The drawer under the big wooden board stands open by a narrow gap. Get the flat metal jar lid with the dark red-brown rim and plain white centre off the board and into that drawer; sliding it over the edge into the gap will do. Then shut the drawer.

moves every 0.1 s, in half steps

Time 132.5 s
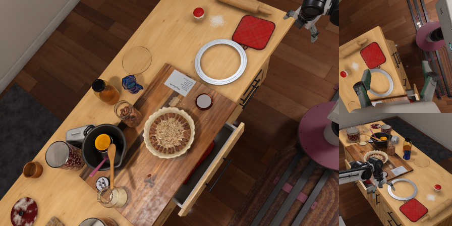C567 R577773430502597525566517427126e687675366

hold
R496502501500498500500
R486504501501492502500
R468512501502484503500
R447518502505474504500
R427526501506464505500
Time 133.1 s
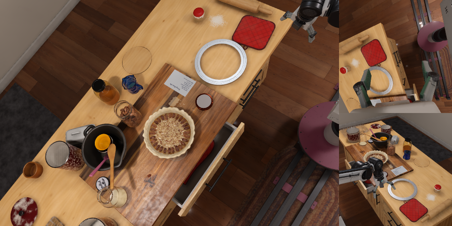C567 R574774430499597526570519431126e685675367

R411532500509456506497
R405534495509452506500
R402536492510450507496
R401536490512450506500
R402538488512450506500
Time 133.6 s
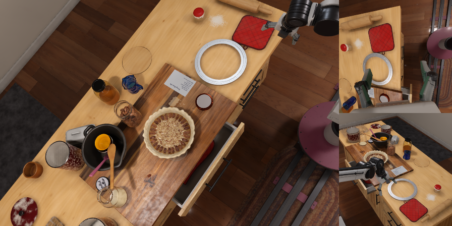C567 R556781429487595530587525458121e673673373

R402538485513450508500
R404538481513450508500
R406536477515450507500
R407536474515450507500
R408538473516450505500
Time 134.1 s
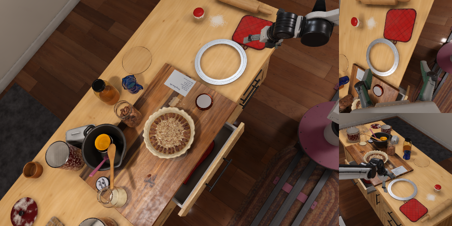C567 R537788426473591532595531492121e659673377

R410538469518452507497
R412538465518452507500
R413538462518452507500
R416538460519452506500
R418538459520452507500
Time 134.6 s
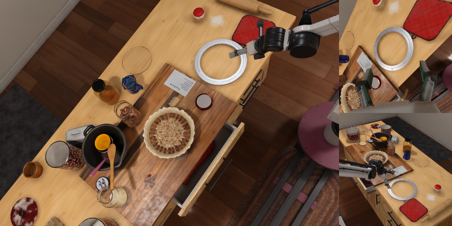C567 R519796419459586532591534526118e645675379

R420538455520452507500
R423538452520454507500
R423538449523454508500
R427538447523454508497
R430538445524454510500
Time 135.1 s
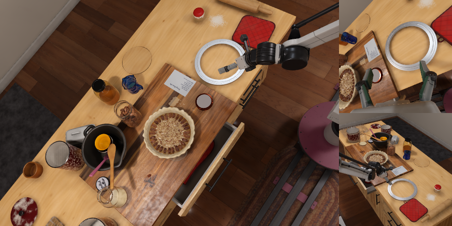C567 R504803410446579529576531558117e631678380

R433538442526456508500
R436538440526456508500
R438538436526456508500
R442538434526456508500
R445538431527458510500
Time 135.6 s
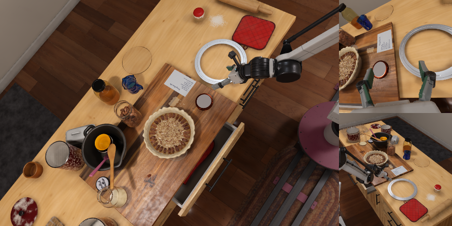C567 R491811398433571524553522582115e618683378

R449538431528458512500
R451538429528458512500
R457538430528460512500
R462536431527462510500
R470530442523470508500
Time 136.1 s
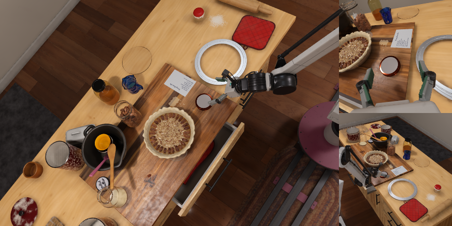C567 R482818385423561517527507596115e605690375

R478522457518478507500
R487514472511486505500
hold
hold
hold
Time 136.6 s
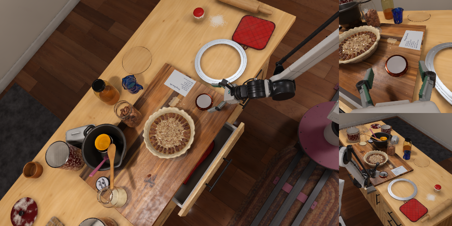C567 R479821379419557514517500599115e600693373

hold
R494506502
R487516502500500500497
R474532504
R463546507500498500495
R456554507
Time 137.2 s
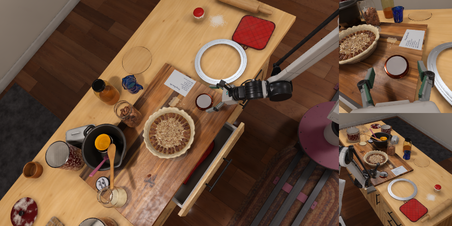C567 R476825379419557513516500599110e596696373

R454554509
R463544507500500500500
R474532504
R484518502
hold
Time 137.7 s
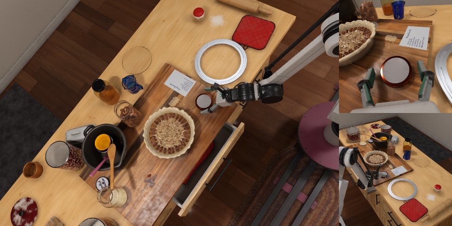C567 R469833381419557513516500599110e587704374

hold
R500502500500500500472
hold
hold
hold
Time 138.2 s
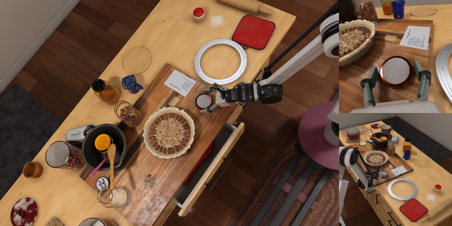C567 R469834381419557513516500599091e587704374

hold
hold
hold
R500500500500500500494
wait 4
R503500490500498500500
R509500479
R519500454500494500500
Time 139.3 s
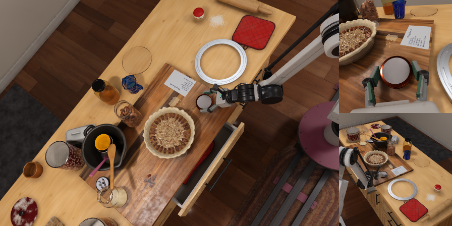C567 R469834379419557513515500599087e587704373

R529500432500490500500
R540500409500486500500
R547500391500482500500
R554500381500480500500
R555498378500480500500
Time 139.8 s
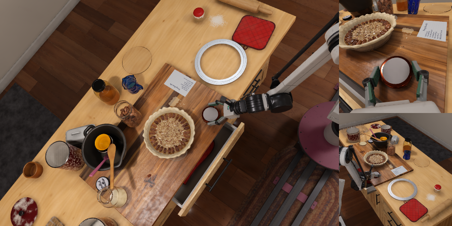C567 R478834360418557505505500600087e590702366

R553500382500480500500
R548500393500482500500
R538500416499486498500
R528500437499490498500
R518500460
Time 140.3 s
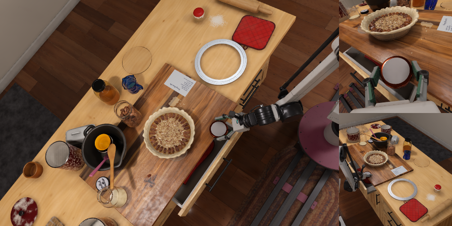C567 R486834342418557496496500600087e593700358

R508500477500496500523
R505500489
hold
hold
hold
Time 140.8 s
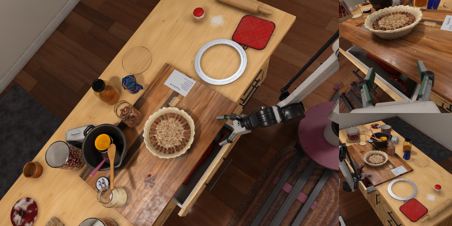C567 R487834340418557495494500600110e594700357

hold
hold
hold
hold
hold
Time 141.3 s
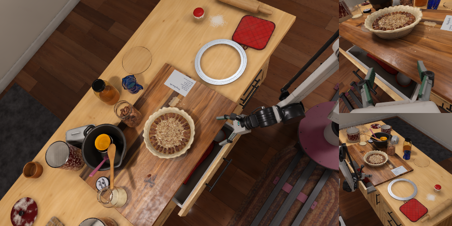C567 R487834340418557495494500600110e594700357

hold
hold
R505496489
R511494477506502501487
R521494455510502500500
R532498432517504500460
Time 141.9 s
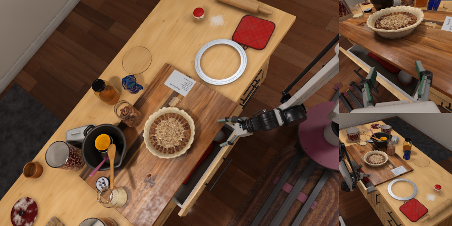C567 R489833336418557498495497600097e595700355

R543512407522506499462
R549528390526510498460
R546554383528512497460
R540574385529514496460
R531594390528512494460
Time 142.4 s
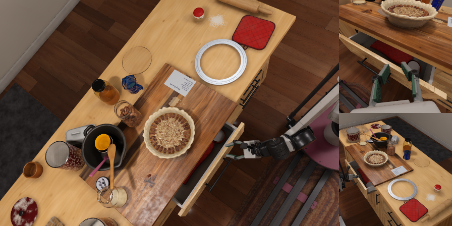C567 R497841315419557513501479598026e596705337

R523608399529512496466
R514618408528512497500
R505624419529512499500
R492618439526510498500
R477606462523508501500
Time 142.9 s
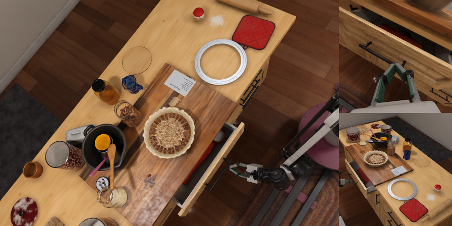C567 R498864299421554530508461592000e589729315

R460574492516504501500
R447544519
R432518542
R419506559
R401504572
